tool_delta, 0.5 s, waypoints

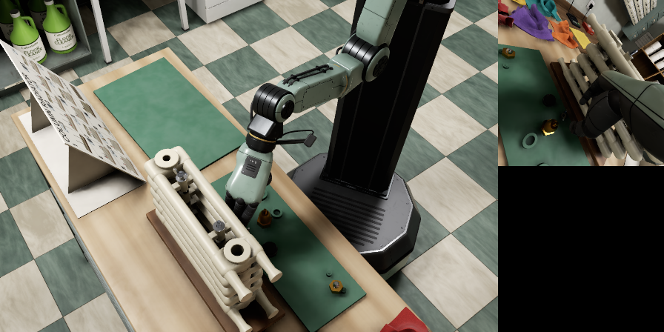R 0 1019 655, -11 99 2, -36 -2 -93, 28, tips 19 23 149, 19 89 150, 8 52 90, -14 49 80. Base. Camera 1126, 0 79 61, 100 0 0

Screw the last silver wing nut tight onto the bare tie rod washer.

R508510572499500486499t500500500i500498500m500500500r500500500 B500500500
